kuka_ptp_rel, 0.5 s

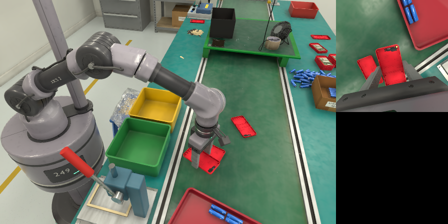R joints -48 53 65 -20 72 10, 429 444 75, 1 1 -100, 31 -95 -1, 64. Torso joints 31. Camera 773 115 736, -64 36 -68, 50 87 -1

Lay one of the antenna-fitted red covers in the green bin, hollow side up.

PTP_REL {A1 0.41, A2 -19.46, A3 28.47, A4 3.32, A5 -10.70, A6 -9.17}
GRIP(54.1)
